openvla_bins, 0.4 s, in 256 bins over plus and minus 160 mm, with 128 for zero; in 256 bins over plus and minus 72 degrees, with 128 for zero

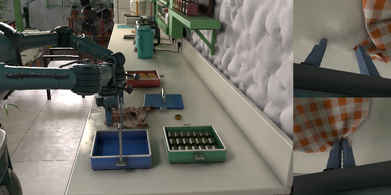R -148 99 1260, 1 94 34, 35 32 -88, 5. L -125 33 1436, 2 92 39, -25 38 -89, 59. Base. Camera 534, 0 -94 -34

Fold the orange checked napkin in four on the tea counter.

126 125 126 128 132 129 0 123 127 131 127 122 126 138 128 128 128
